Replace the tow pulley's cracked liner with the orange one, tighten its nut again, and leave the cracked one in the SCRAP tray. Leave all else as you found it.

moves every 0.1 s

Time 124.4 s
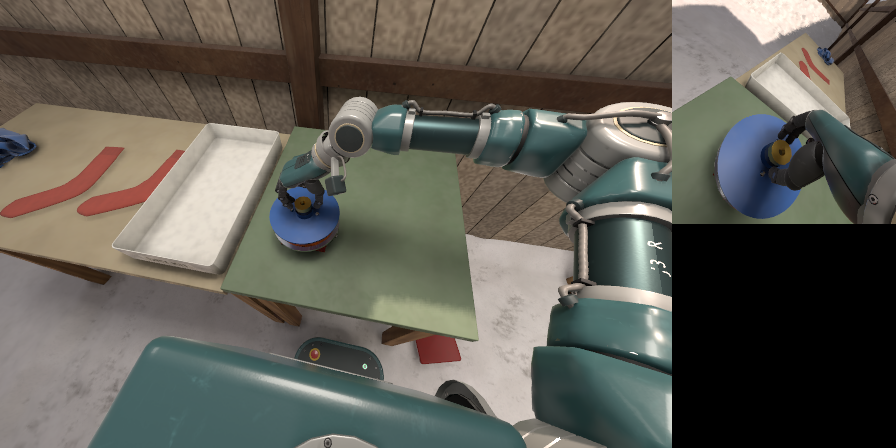C559 R482606325500600500400500504046t515517625i524577626m506577626r490540566l479540559e583547299

R499501499500455500500
R498500499501449499500
R498501499501446500500
R498500500501445500500e454509516
R498500499500445499500
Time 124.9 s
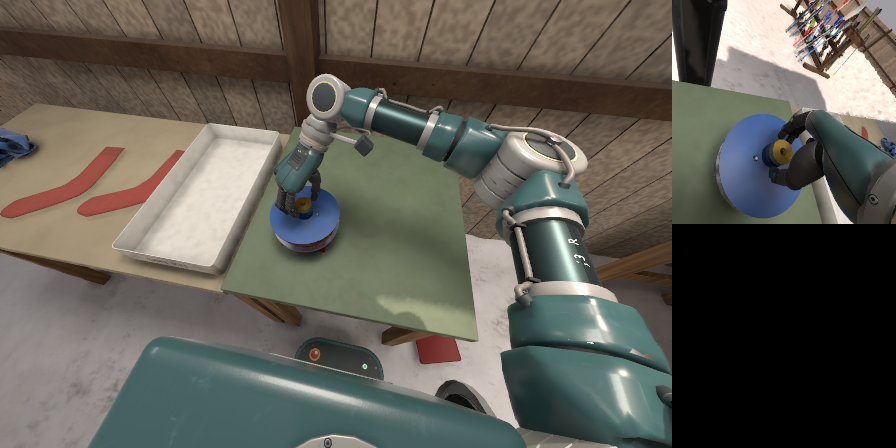C559 R482606326499600500436499423046t515517625i524577626m506577626r490540566l479540559e568560305

R498500499501444499500e447494513
R499500499501444499500
R499500500501445499500e451483506
R499500499501445498500e454479503
R500500500502445498500e460481501
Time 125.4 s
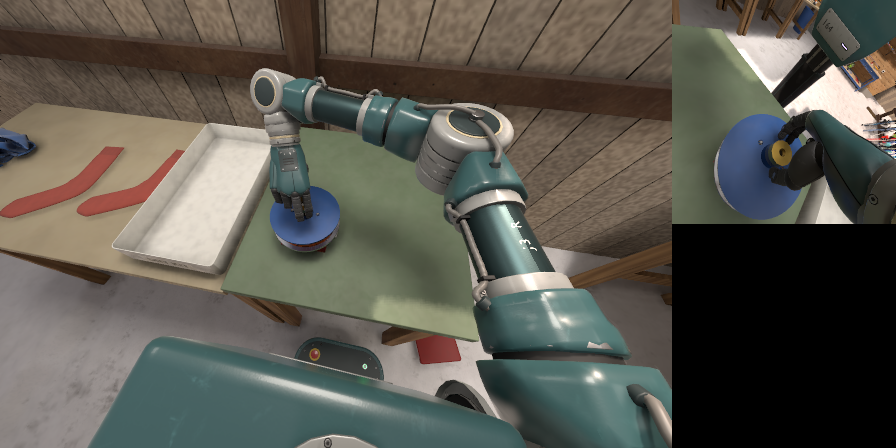C559 R482606325499600499528499404046t515517625i524577626m506577626r490540566l479540559e543554309

R500500500502445499500e467478499
R499499500501445500500e474471497
R500499499501454499500
R500499499501468499500e490486498
R500500500500482500500
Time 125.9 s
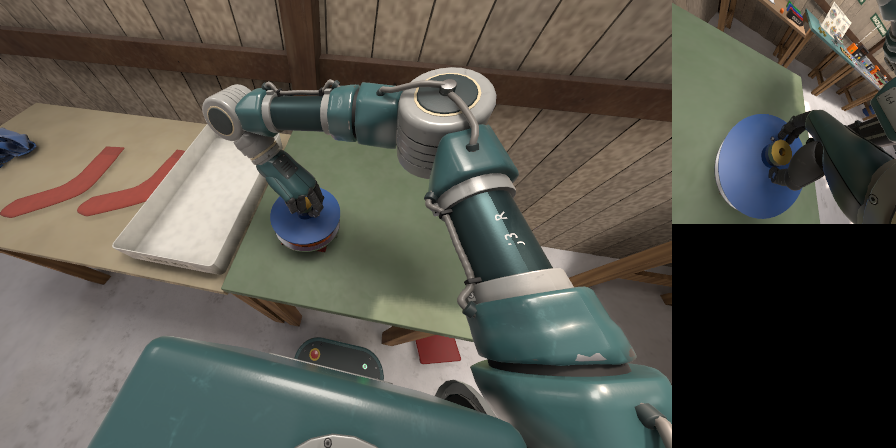C559 R482606326500600500587500450046t515517625i524577626m506577626r490540566l479540559e533544309

hold
hold
Rt500502500i499498500m501498500
R500499498501501500500t500507500i499494500m501493500
R500499499501502500500t500506500m500495500
R500499499500503500500t500505500i500494500m500494500
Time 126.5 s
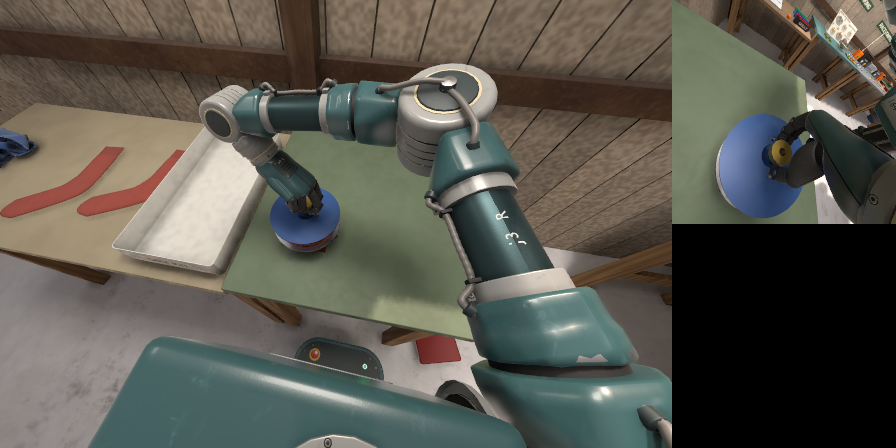C559 R482606326500600500588500452036t515521625i523572626m507572626r490540566l479540559e532543309

R500500499500507500500t500500499i500494500m500499500
R500500499500514500500t501509498i500496499m500495498r500500499
R500500499500530500500t502519495i499492497m499491496r500500497l500500498
R500500499500545500500t502519496
R500500498500554501500r500500497l500500497
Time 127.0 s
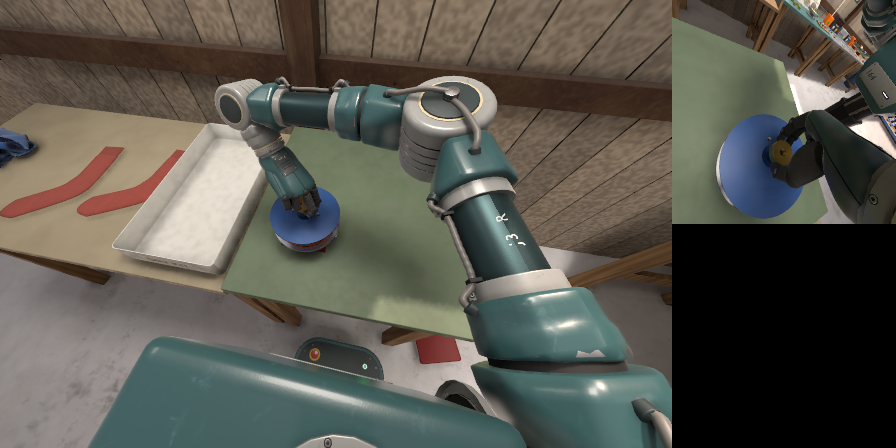C559 R482606326500600500562500421031t515524624i524570625m506571625r490540563l479540558e535547309

R500500498500556501500t501516496r500500497
R500500498499556501500i499492498r500500497l501501498
R499500498499556500500r500500497l501501498
R499500499499556500500
R499500499500556500500r500501497l500500498
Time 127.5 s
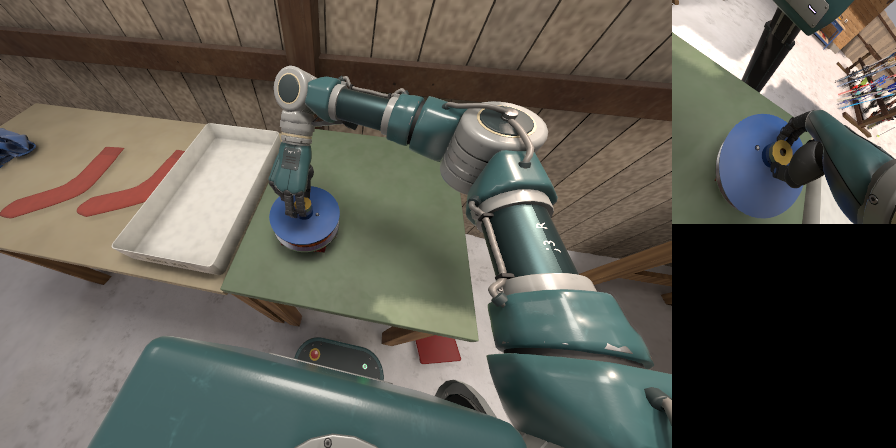C559 R482606326500600500468500405031t515524624i524570625m506571625r491540559l479541554e555553309

R499499499500556501500
R499499499500556501500l500500498
R499500500500556501500
R498499500500555501500r499501499l500501499
R498499500500549501500t501517495i498491498m500490497e520436485
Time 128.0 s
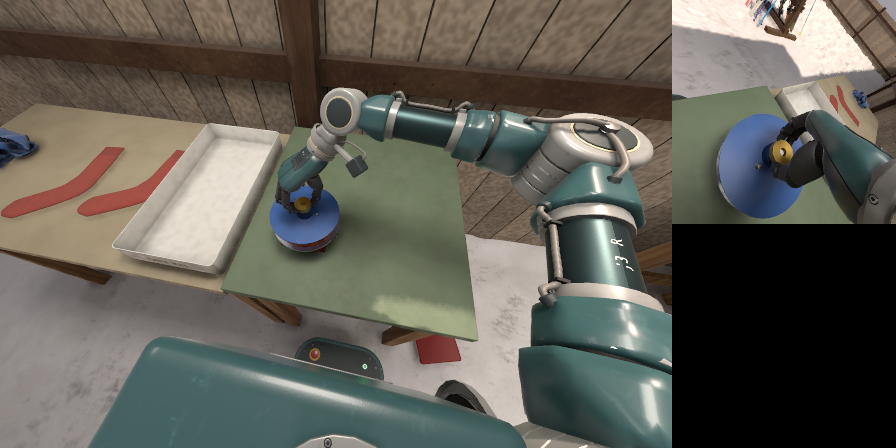C559 R482606325501600500403501475031t515525624i524570625m506571625r490541557l479541552e578551302

R498499500500541501500r499501499l500501499
R498499501500537501500t502516497i498493499m500491498r500502499e492431488
R498499500500532502500t501518496i498491498m500490497
R498499500500528501500t502522494i499490498m500489497e478451491
R498499500499525500500t502524493i499488497m500488496e484470494
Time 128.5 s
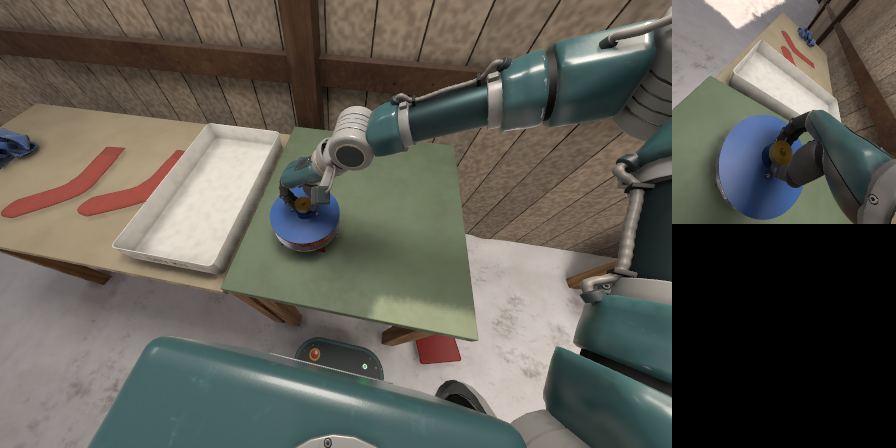C559 R482606325500600500407500536031t515524624i524570625m506571625r490543556l478542551e574518296

R499500499499524500500t501521494i498490497m500489496e496495499
R499500499500528500500t501517496i498492498m500491497e508520506
R500500499500539500500t502516496i498493498e506531511
R500500500500548501500t503517496i499492498
R499500500500554500500i499491498
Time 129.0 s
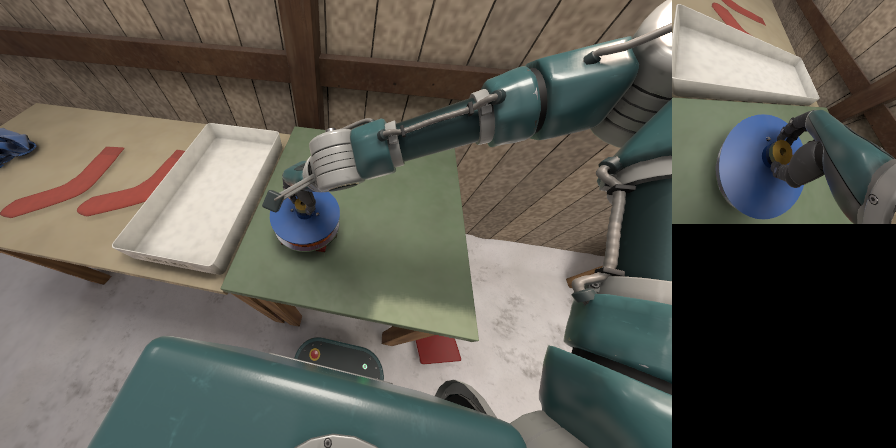C559 R482606325500600499443501582031t515525624i524570625m506571625r490543556l478542551e573524299

R499500500500556500500t501519494i498489497m500489496e457501515
R499501500500557500500t500515496i498491498m500491497
R500500500500557500500
R500500500500556500500e460534516
R501501500500556499500e469557517
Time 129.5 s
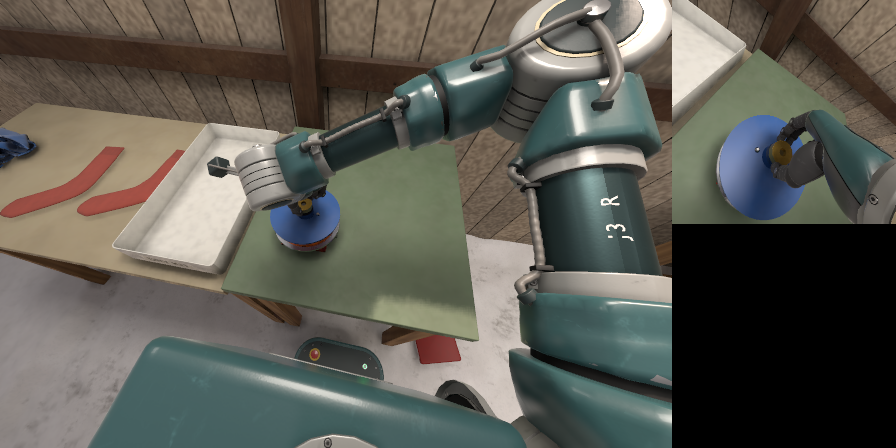C559 R482606326499600500538500592031t514524624i524569625m507571625r490543556l478542551e552530307

R502501500499556499500t502516496i499492498
R501501499499557499500t502519495i499491498m499490497
R501501498500556499500t502522494i498491498m499490497e470507500
R501501498500552500500t503524493i498489497m499488496e475493498
R501500498500537500500e483485497
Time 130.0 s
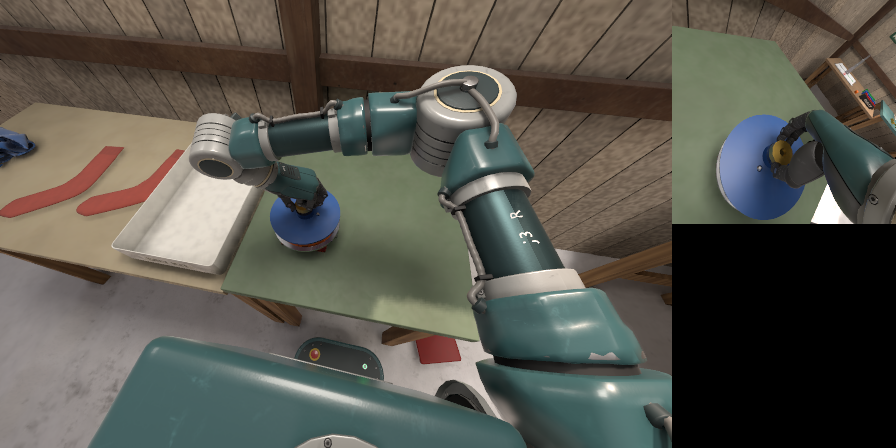C559 R482606326500600500598500520031t515524624i524569625m506570625r490543556l478542551e536543309

R500501497499521500500t502524493e480459491
R500500497500513500500e477447486
R500500498500509501500e482461488
R500500498500505501500
hold
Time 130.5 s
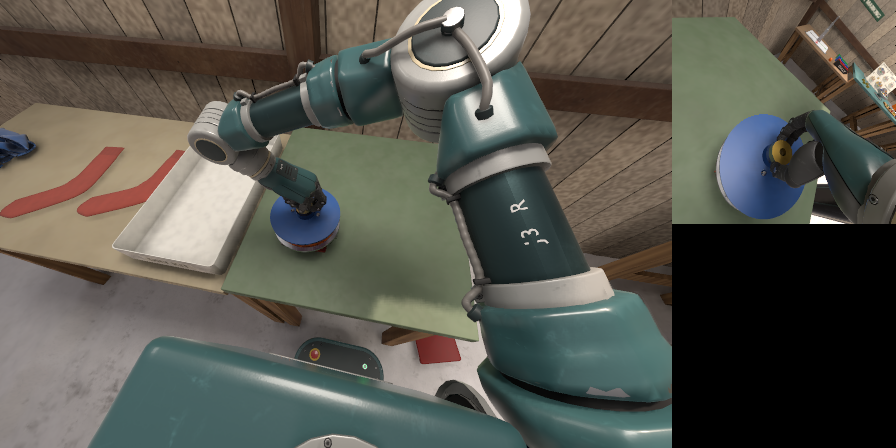C559 R482606326500600500600500494030t516525624i524569625m506570625r490543556l478542551e528527304

hold
R500500499500500500500
hold
hold
Rt500523493
R500500499500500500500
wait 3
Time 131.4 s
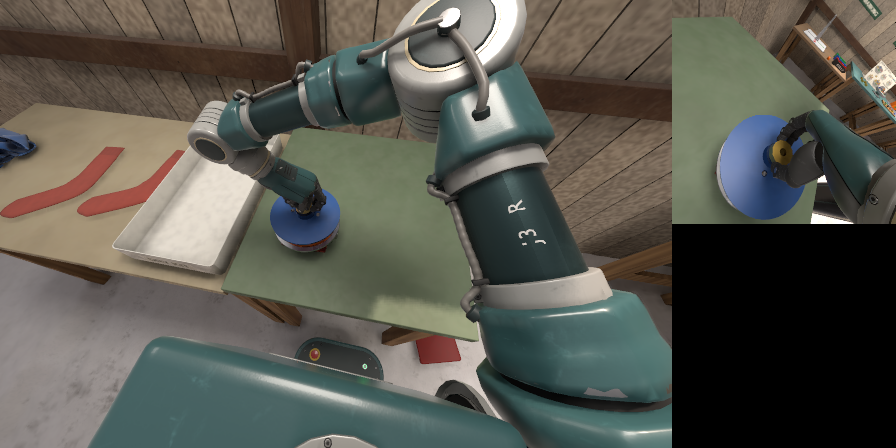C559 R482606326501600501600499493030t515525624i524569625m506570625r490543556l478542551e527527304

R500500498500497500500t500521494i498490498m500490497
R501500497499493501500t500510498i499495499m500495499e507506503
R501500497499485501500t500499500i501500500m500501500e513512506
R501501498500475500500i500501500e518516507
R501501498500462500500t498499500i500501500m500502500e525525509
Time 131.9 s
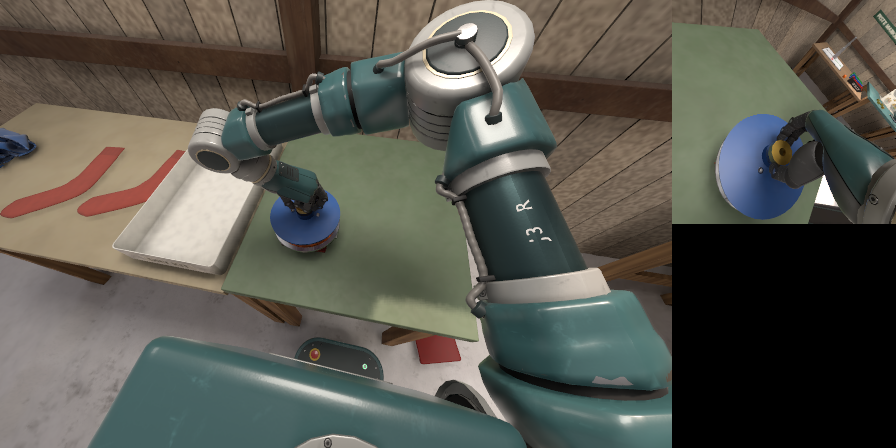C559 R482607326500600500598500520035t517522624i524571625m506571625r490543556l478542551e532530306

R501501499500451500500t498499500i500502500m500502500e535535510
R501500500501446500500t499497500i500503500m500504500e540533507
R500500500502445500500t500495500i500505500m500505500r500498504l500498504e542528503
R500499499501445500500m500503500r500499504l500499503e546516499
R500499498501446500500i500502500r500498507l501498506
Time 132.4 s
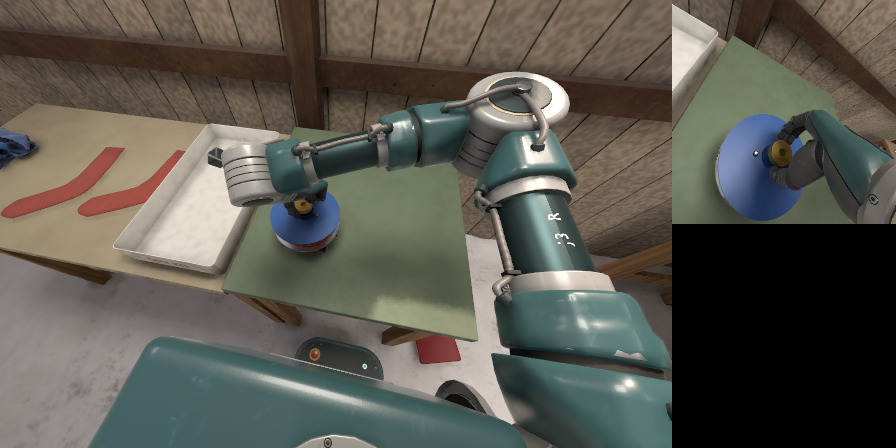C559 R482607326500600499549501587044t515518624i524577625m506577625r490542559l478540554e551544309

R500499498501446500500e550502491
R500500498501445500500r500500503l500500503
R500500500500445500500r500500502l500500502e553499483
R500499500500446500500r500500502l500500502
R499499500501449500500
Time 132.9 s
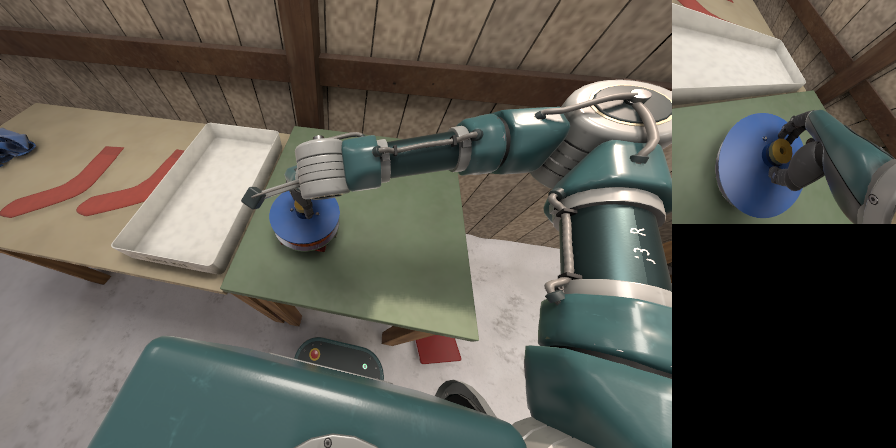C559 R482606325501600500448501585045t515517624i524577625m506577625r490541565l479539559e575543302

R499499500500452500500r500500501e529494486
R499500501500456500500
R499498502500460501500
R499499501500463501500
R499499501500464501500e502521501
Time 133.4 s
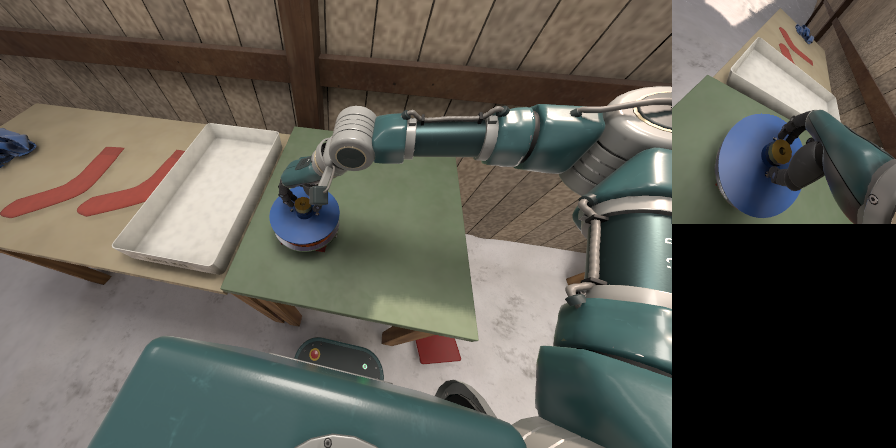C559 R482606325501600500406501534045t515517624i524577625m506577625r490541566l479539559e584543298

R498500500500462500500e495540505
R499501500500460500500e488547507
R499502500500455499500
R499500500501450499500
R498499499501446500500
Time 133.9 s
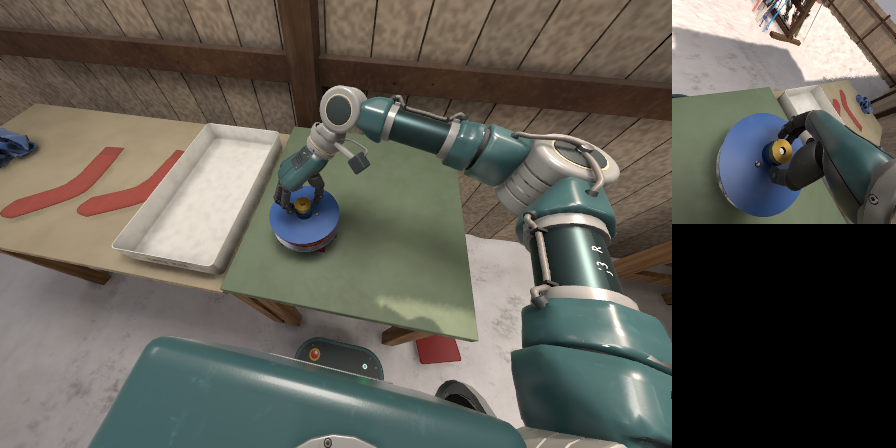C559 R482606326500600500412500452045t515517624i524577625m506577625r490541566l479539559e576560302

R498500499500445500500e453505516
R498500499500445499500e450492515
R498500499501445499500
R499500499501444499500e448479510
R499500500501444499500
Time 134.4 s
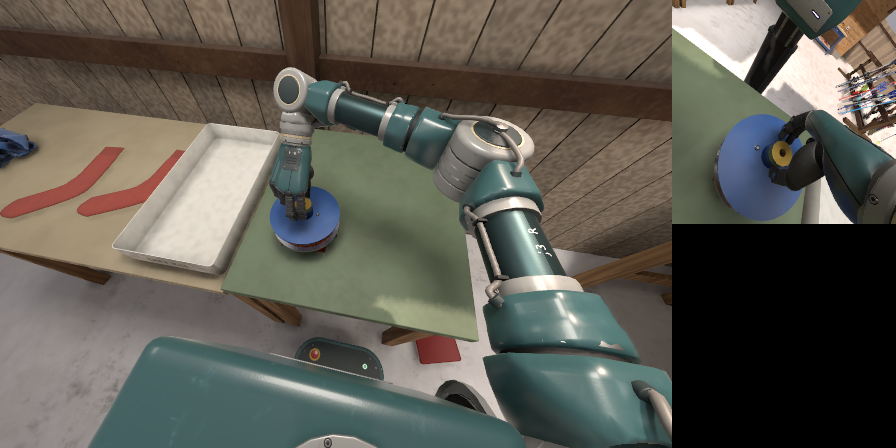C559 R482606325499600499481499402045t515517624i524577625m506577625r490541566l479539559e552558309

R499499500502445499500e456482503
R499501499501445499500e462485500
R500500500502445499500e467476499
R500499500501446499500e475472497
R500499500501456499500e483477497
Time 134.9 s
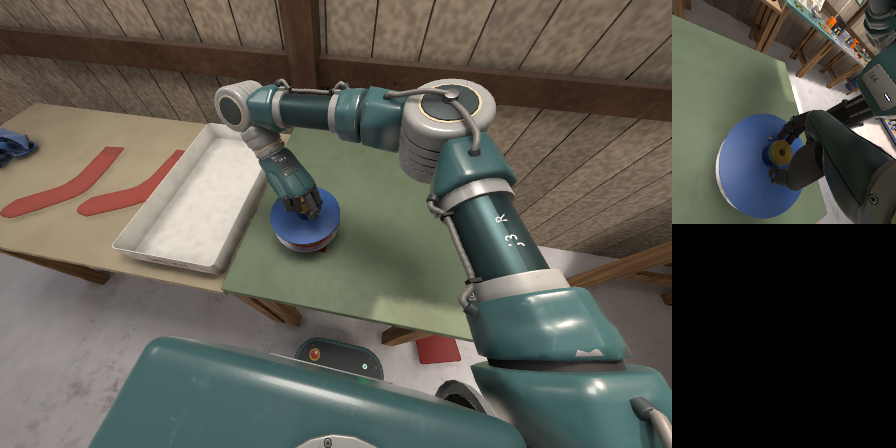C559 R482606326500600500576500435045t515517624i524577625m506577625r490541566l479539559e534547309

R500499499500469500500
R500500499500483500500
hold
hold
Rt500502500i500498500m501498500
R501500498501501500500t500507500i500493500m501493500
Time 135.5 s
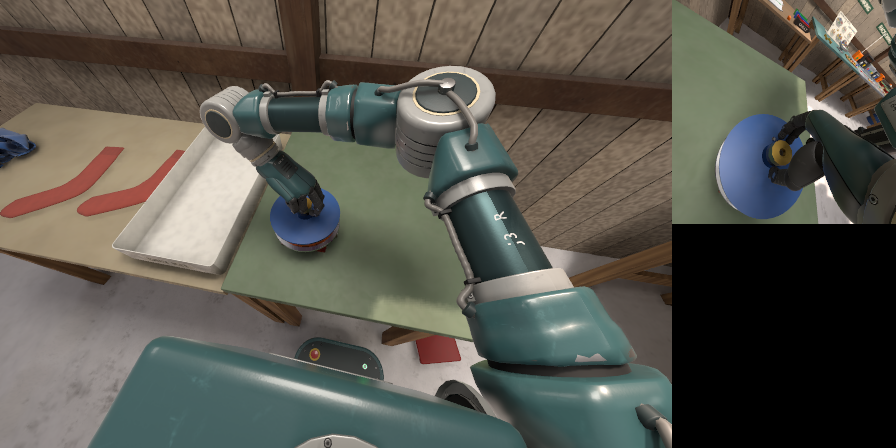C559 R482606326500600499588500453045t515517624i524577625m506577625r490541566l479539559e532543309

R501500498501502500500t500501500i500498500m500499500
R501500499500503500500t500508499i499496499m500497499r500500499l500500499
R500500499500507500500t501516497i499493499m499493498r500500497l500500497
R500500499500514500500t502525493i499488497m500488496l501500497e502502500
R501500498500530500500t503525493r500500497
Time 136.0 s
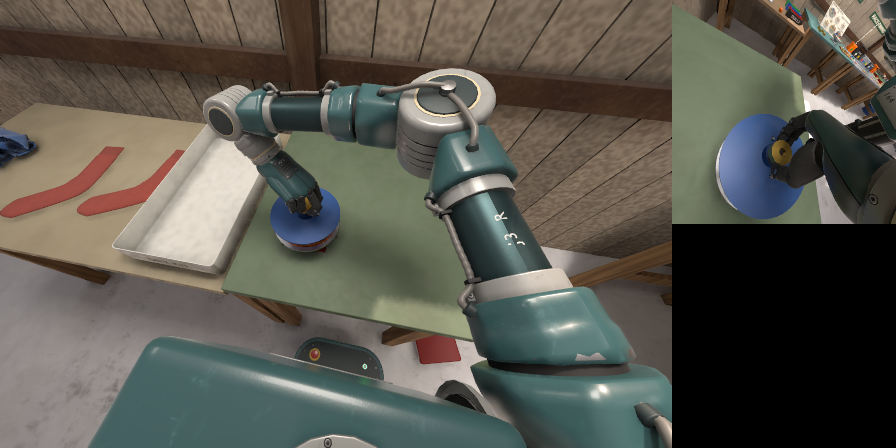C559 R482606326500600500582500443032t514524624i524570625m506570624r490541563l479539557e533544309

R502500498500546501500t503525493i498488497m500489497r500500497l501501498e517517503
R502500499499554501500l501501498
R502500499499556501500r500500497l500500498
R501500498500557500500i499489498l500500498
R501500498500557500500r500501497l500500498e545505498
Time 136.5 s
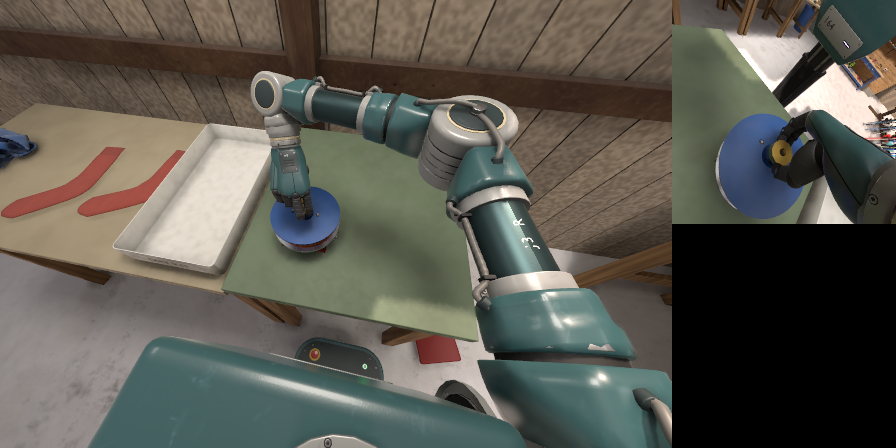C559 R482607326500600500518500402031t513524624i524569625m506570625r490541560l479540554e546552309

R501500499499557501500
R501500499499557501500t505525492l500501498e553499491
R501500499500557501500i498489497r499501498
R501500499500557500500e549488485
R500500499500557501500
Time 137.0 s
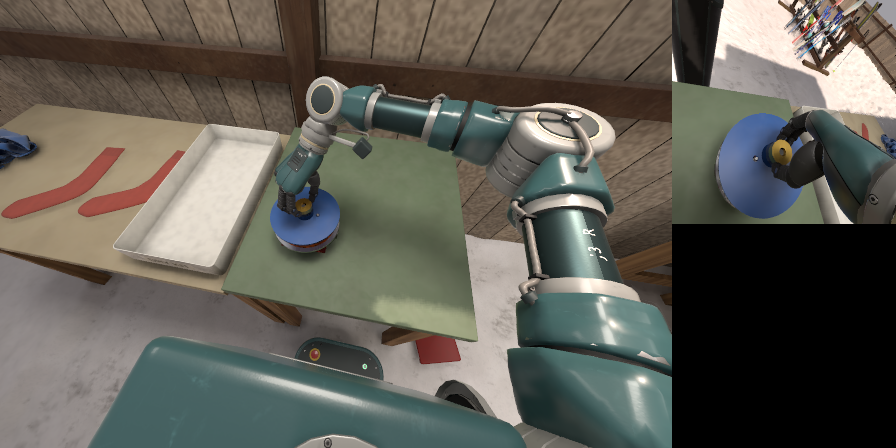C559 R482607326501600500420501440031t514525624i524570625m506570625r490542556l478541551e570550305

R500500499500555501500e536474483
R500499498500548501500
R499499498500541501500e510458488
R498499499500536501500t504523494i498487497r500501500l500501500
R498499498501532500500
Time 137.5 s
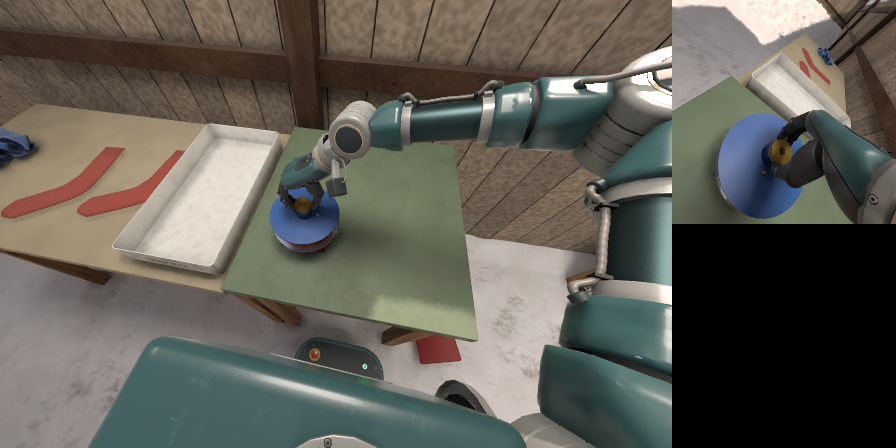C559 R482607326500600499401500517031t515525624i524571625m506570625r490542556l478541551e579531298

R498499498500528500500e481453492
R498500498499527500500e488475496
R499500498499526500500e500503501
R499500497500532500500e509527507
R499500498500542500500e501532512
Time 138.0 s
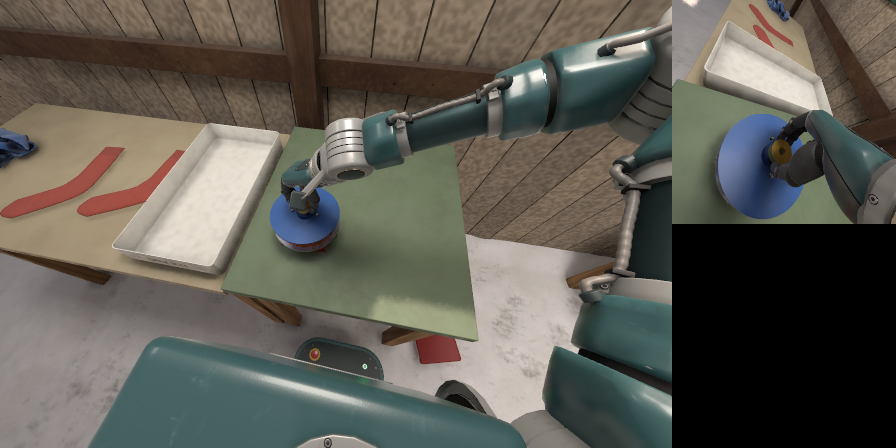C559 R482607325501600500421501562031t515525624i524571625m506570625r490543556l478542551e576523297

R499500499500550501500
R498500499500554500500e468509516
R498501499500556500500
R498501500500557500500e450503515
R499501500499557500500
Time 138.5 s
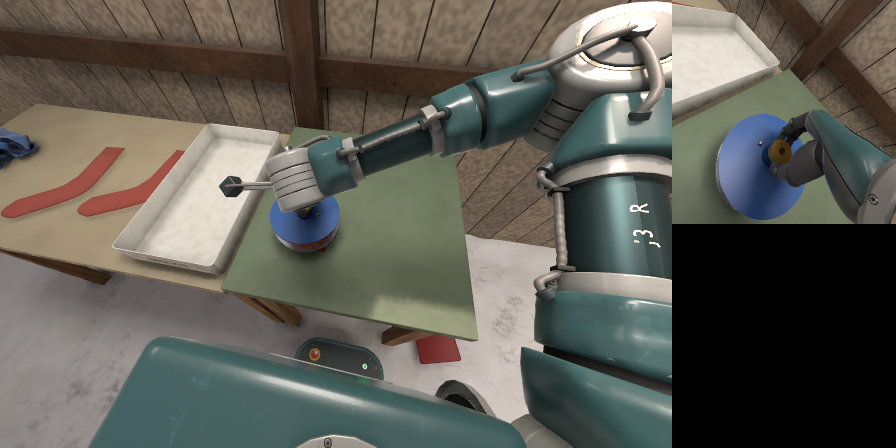C559 R482607326499600500502500600031t515524625i524570625m506570625r490543556l478542551e560530305

R499501500499557500500e458533514
R499501500499558499500e466555514
R500501500499558499500
R500501500498557499500e465520503
R500501499499557499500t504525492e468496499
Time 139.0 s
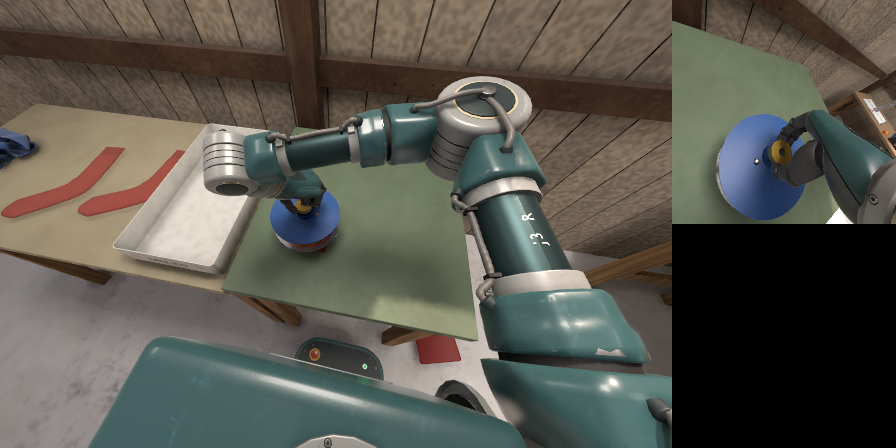C559 R482607326499600500585500552031t514524625i524569625m506569625r490543556l478542551e541546310

R501501499499551500500e475489498
R500501499499534500500e483484497
R499501498498518500500e479456490
R500500499499512500500e476447486
R500500499499510500500e483465488
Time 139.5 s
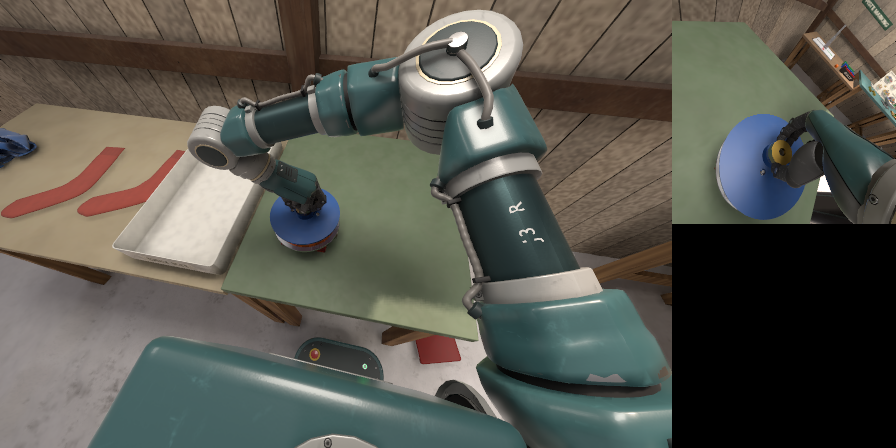C559 R482607326500600501600500500031t514524624i524569625m506569625r490543556l478542551e529530306

hold
hold
hold
R500500499500500500500
hold
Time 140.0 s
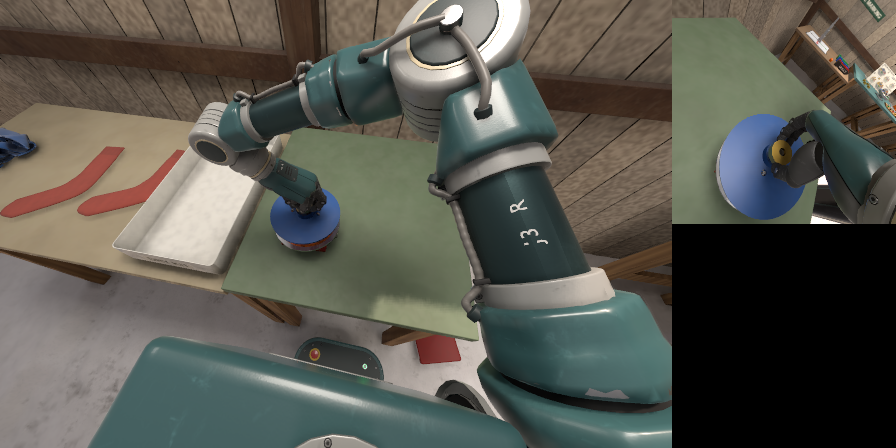C559 R482607326500600501600500496031t514524624i524569625m506570625r490543556l478542551e528526305

hold
hold
R500500499499499500500t504521494i499490497m500491497
R501500499498496501500t502509498i499496499m500496499e506506503
R501500499498487501500t500499500i500501500m500501500e512513506
R501500499499476500500i500501500m500501500e518518508
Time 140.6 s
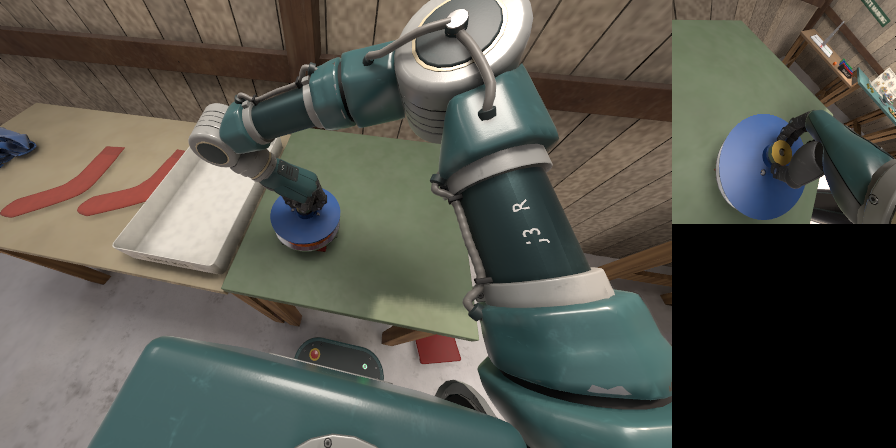C559 R483607326500600500600500503033t514522624i523570625m506570625r490543556l478542551e530528306

R500501498499460500500t500499500i500502500m500502500e526524509
R500501498500448500500t500499500i500502500m500502500e536534510
R500500498500443500500t500496500i500504500m500504500e544539508
R501499498501442500500t500494500i500505500m500505500r500498504l500500503e547531503
R501499499501442500500t501496500m500503500r500499504l501498505
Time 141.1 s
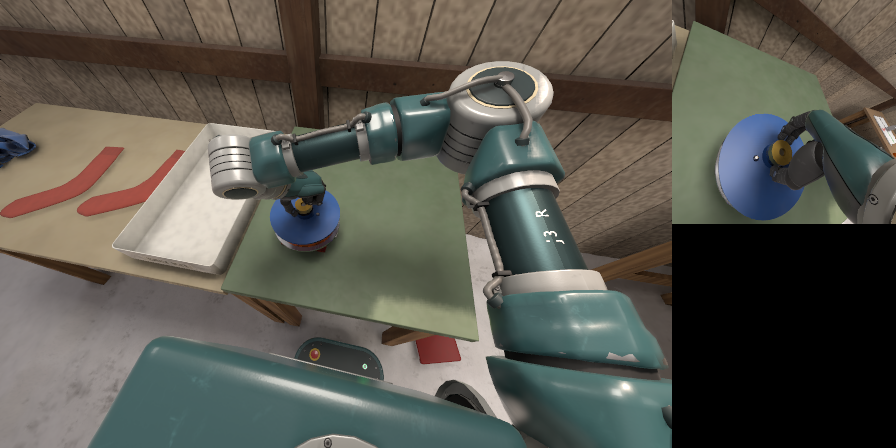C559 R482607325500600499562501579043t514518624i524575625m506576625r490542557l478542552e548543309

R500499499501441500500i500501500r500499507l501497506e552504493
R500499499501441500500t501500500r500499505
R500500499501442500500r500499505l500500502
R500500499501443500500r500500502l500500502e550500482
R499500499501444500500r500500502
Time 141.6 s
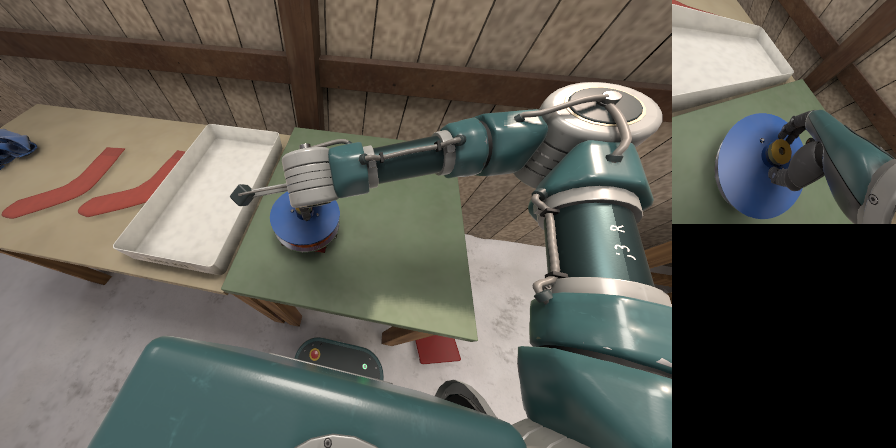C559 R482607325501600500464501593045t515516624i524577625m506577625r490540565l478539558e574545303

R499500500500450500500
R499499501500456501500e521493488
R499499501499460501500
R499499501500462500500
R499499502500463500500
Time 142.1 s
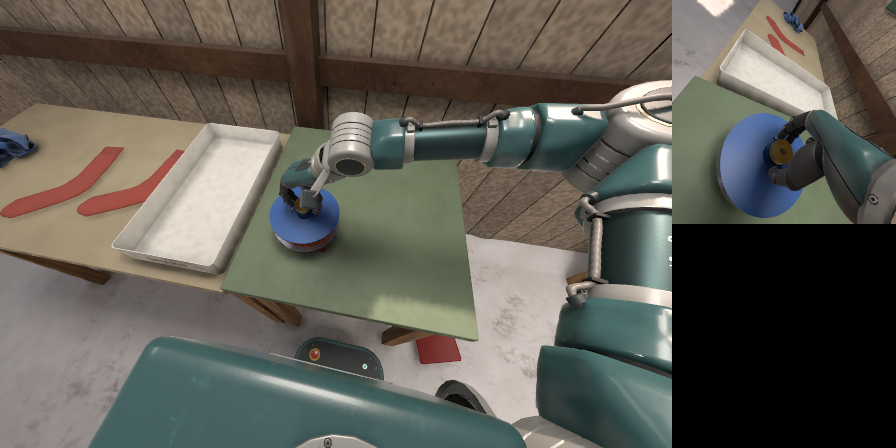C559 R482607325501600500408501539045t515516624i524576625m506577625r490540566l478539559e583542298

R499500501500462500500
R499501500500459500500
R499500499500454500500e483550509
R499500499500450500500
R499501499500445500500
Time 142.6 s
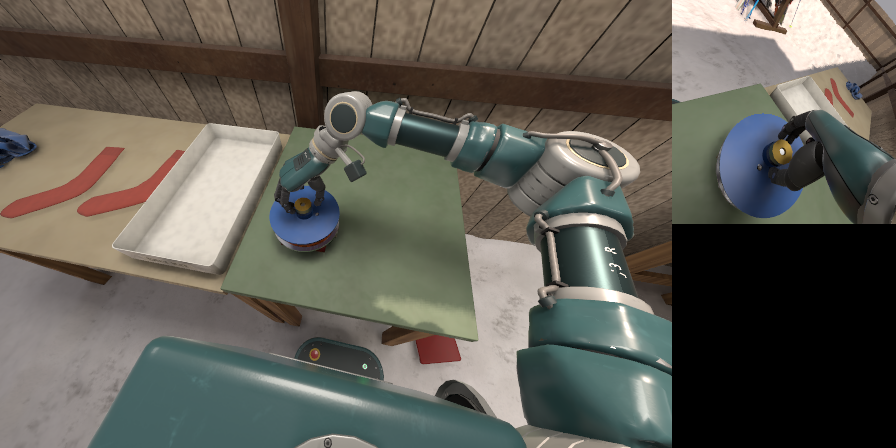C559 R482607325500600500404500474045t515516624i524576625m506577625r490540566l478539559e577559302

R498500499501442500500e453505517
R498500499501441499500
R499500499501441499500e444494514
R498500499501440499500e444481511
R499500499501440499500
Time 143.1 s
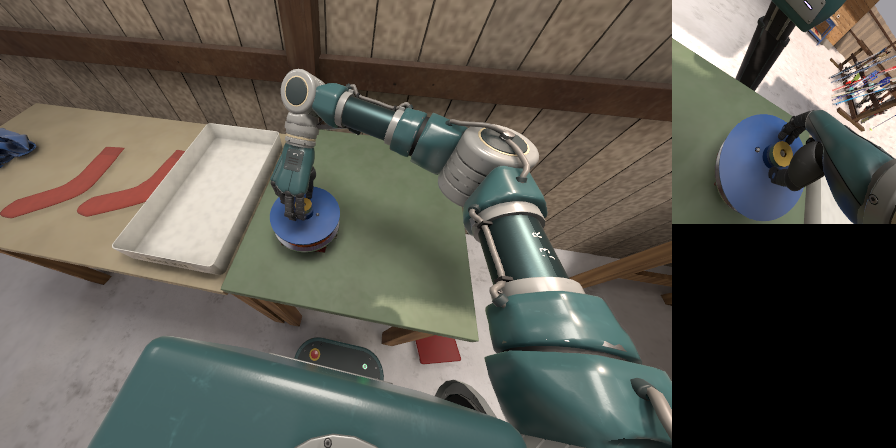C559 R482607325499600499482499402045t515516624i524576625m506577625r490540566l478539559e552558309

R499500500502441498500e453482503
R500499500502448498500e463484501
R500499500501462498500e475483499
R501499499501477499500
R501500500501490499500e495493499
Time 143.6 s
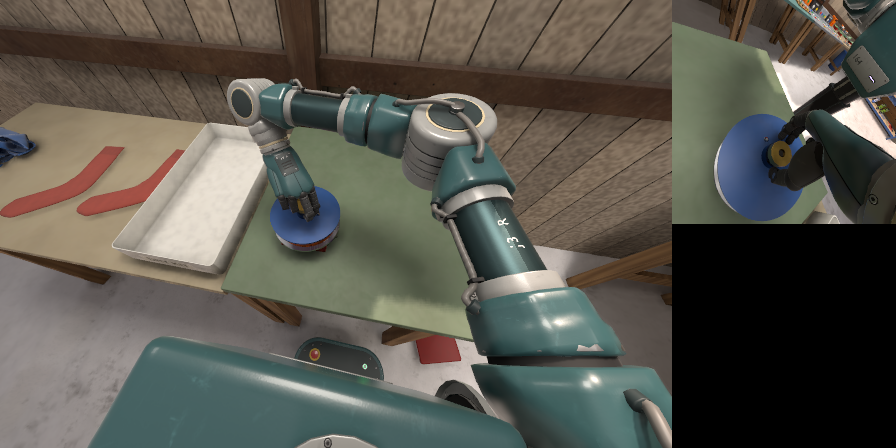C559 R482606325500600499556500417045t515516624i524576625m506577625r490540566l478539559e537550309

hold
R500500499500500500500
hold
R500500499t500505500i500495500m500495500
R500500500t500511500i500489500m500490500
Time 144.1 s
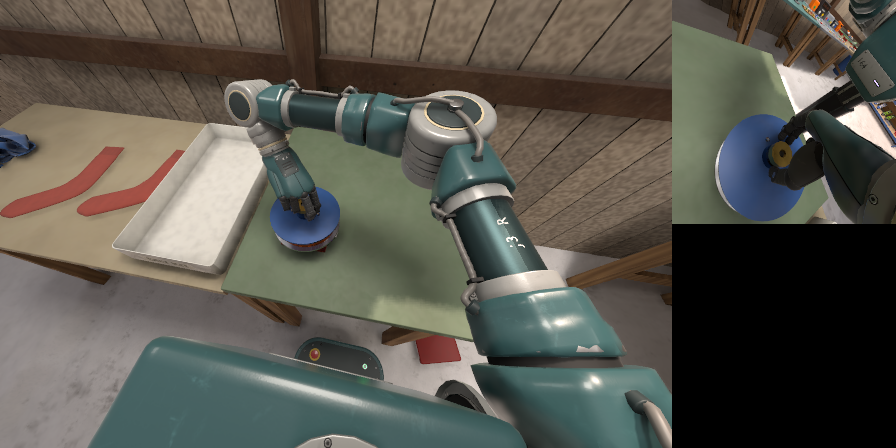C559 R483607326500600500558500419040t515519624i524573625m506574625r490540566l478539559e536550309

R500500500500501500500t500512500i500488500m500488500
R500499500500502500500t500502500i500495500m500495500
R500499500501504500500t501513496i499496498m500495497r500500498l501500499
R500500500501508500500t503529490i498489496m500488494r500500497l501500497
R500500500500519500500t505540483i497482493m499482491r500500497
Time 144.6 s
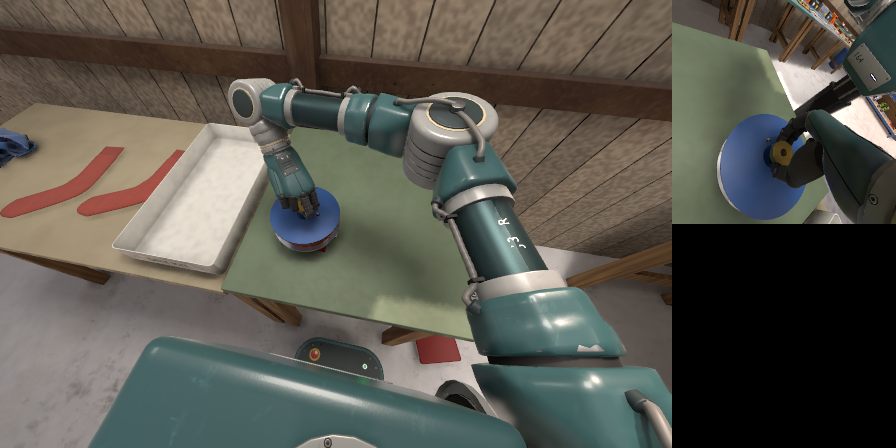C559 R483607326500600500553500415030t515524624i524568625m506570625r490540565l479539558e537550309

R500499499500534500500m499481492r500500497l501500497
R500499499500544500500t504539483i497479493m499478491r500500497e527504501
R500499499500548501500t504538484r500500497l500500498
R499499499500549501500i498479493r500500497l500500498e540501498
R499499499500550501500
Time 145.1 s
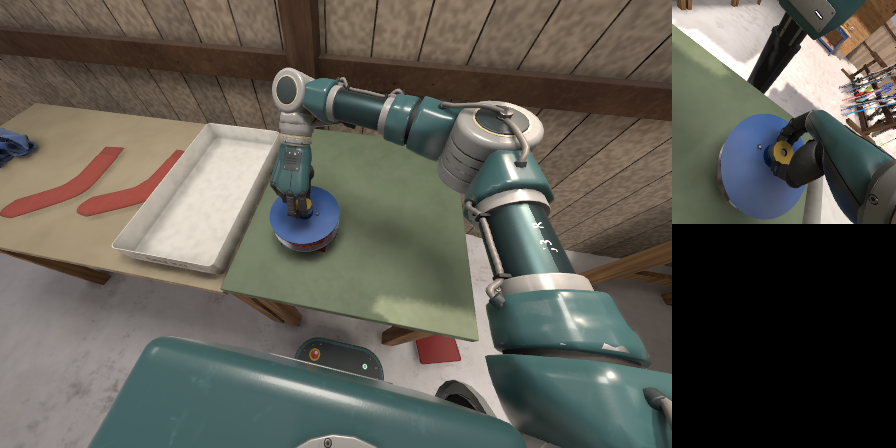C559 R483607326500600500483500401029t516526624i523568625m505570625r490540560l479539554e551553309

R499499500500550500500r500501497l500501498
R499499500500550501500e545498490
R499499500500549501500
R499499501501549501500t503538484r500501499l500501499e542488485
R499499501501549500500
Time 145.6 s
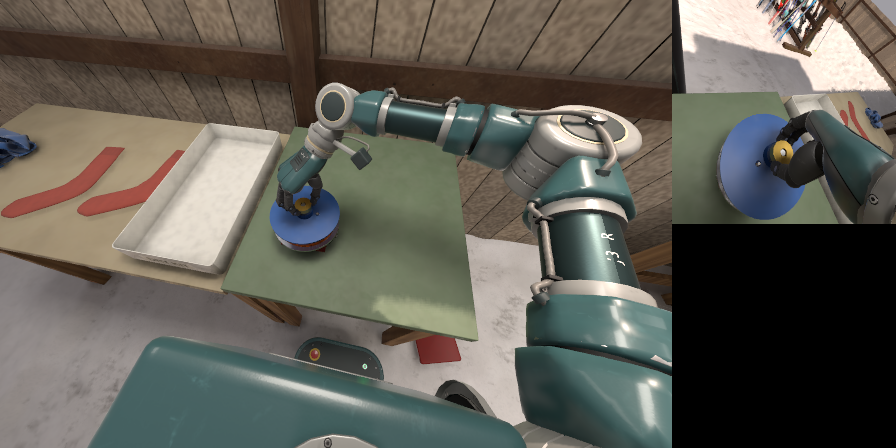C559 R482607325500600499414500450029t516526624i524568625m505570625r490541557l479541552e573551304

R499499501501548500500e529471485
R499499501501545501500r499501499l500501499e517459487
R499498502501539501500e505451489
R499498502501533501500
R499498501501530500500
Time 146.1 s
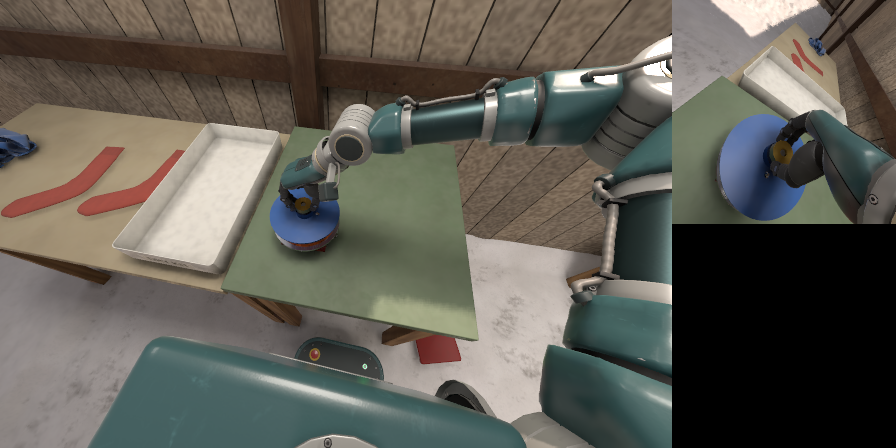C559 R482607325500600499404500527029t516525624i524568625m505570625r490542556l478542551e579531298

R500499501501528500500e487464494
R500499500500527500500e494487498
R500499500501528500500
R500499501501529500500
R500499501501530499500
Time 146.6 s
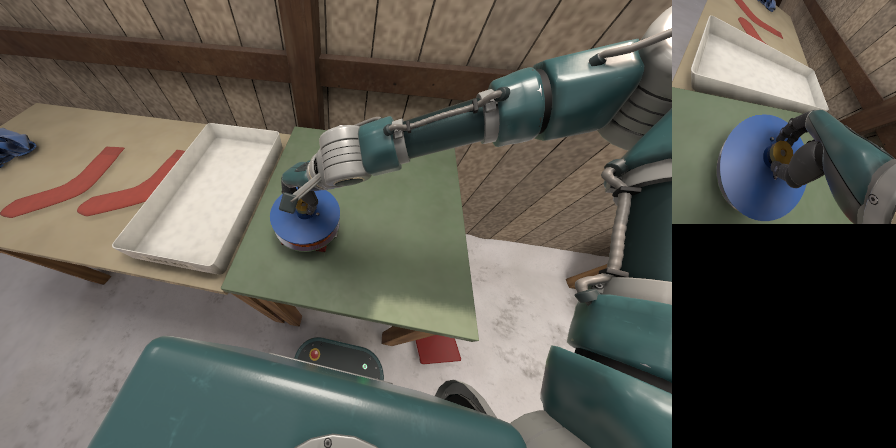C559 R482607325499600499428500569029t515525624i524568625m505570625r490542556l478542551e576524298

R501499501501530500500
R501499500501530500500
R501499500500530499500
R501499500500530499500
R501499500501530499500e474498508
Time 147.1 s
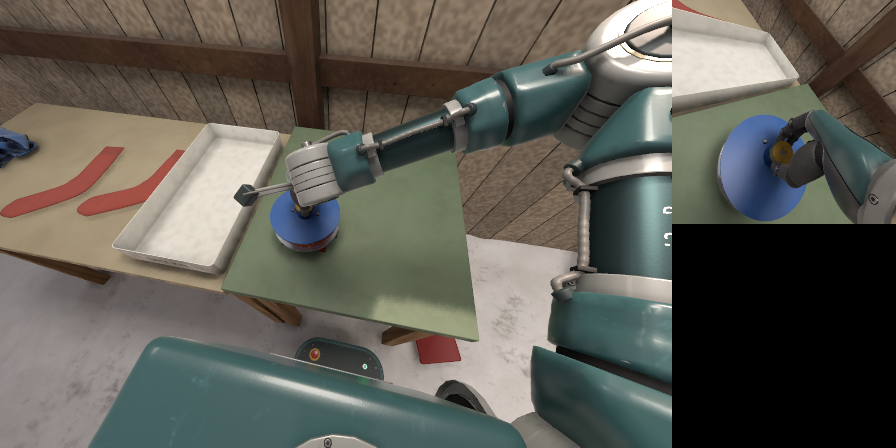C559 R482607325499600499472500596029t515526624i524568625m505570625r490542556l478542551e569527302

R502499499501530499500
R502499500500530499500
R502499500500530499500e473500506
R502499499500530499500
R502499499500530499500e476512507
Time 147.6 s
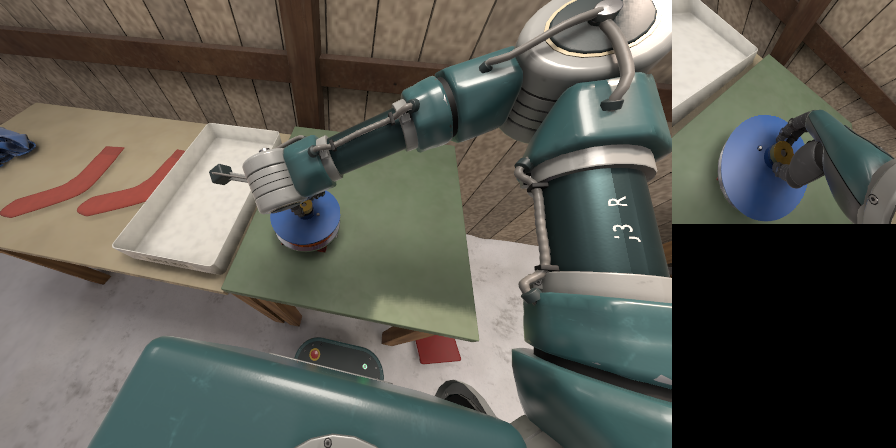C559 R482607325499600500524500597028t511526624i525567625m506571625r490542556l478542551e555527305

R503499499500531499500e482526509
R504499499500531499500t511538484m500476490r500501500e485536510
R505499498499531499500e487541509
R506499497499525499500t518538484i496484494m498475489e488529505
R506500496499518498500e490514502
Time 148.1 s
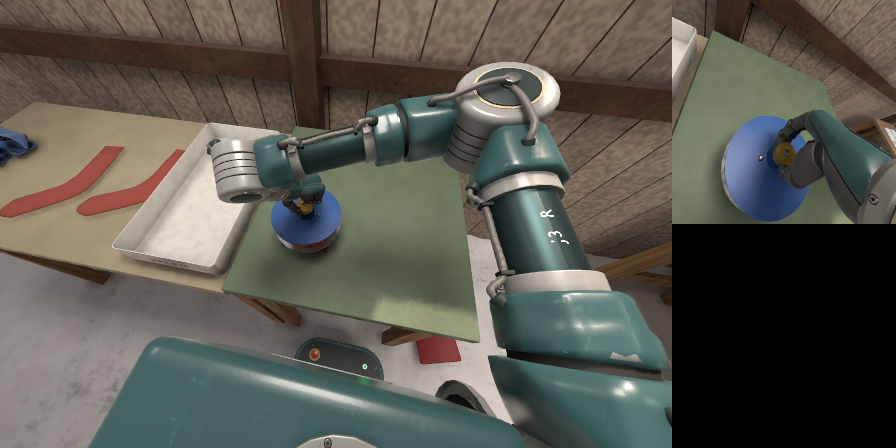C559 R482606326499600501564500577026t502527622i526562624m510572626r490543556l478542551e548542308

R502499497500496500500t523538484e504498500
Rt517537485m496477491e505494499
hold
hold
hold
